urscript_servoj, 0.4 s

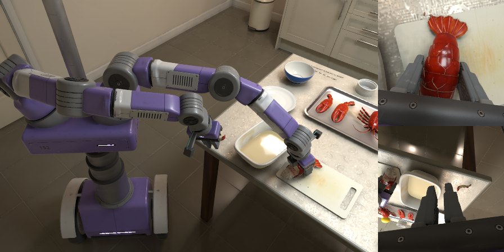R joints -49 90 48 51 134 -59 107, 193 455 198, -22 35 -91, -38 -89 -25, 15. L joints 79 64 18 45 125 -43 70, 176 810 26, -16 37 -91, 92 39 -1, 56. Torso joints 243. Camera 809 344 930, -69 3 -72, 5 100 0
servoj([-0.8623, 1.5688, 0.8452, 0.8869, 2.3437, -1.0221, 1.8646]) # right
rq_move(214) # right
servoj([1.3765, 1.1135, 0.3158, 0.7890, 2.1860, -0.7569, 1.2254]) # left
rq_move(104) # left
set_torso([0.243])

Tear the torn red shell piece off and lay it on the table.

servoj([1.3779, 1.1023, 0.3154, 0.8026, 2.1851, -0.7544, 1.2304]) # left
rq_move(49) # left
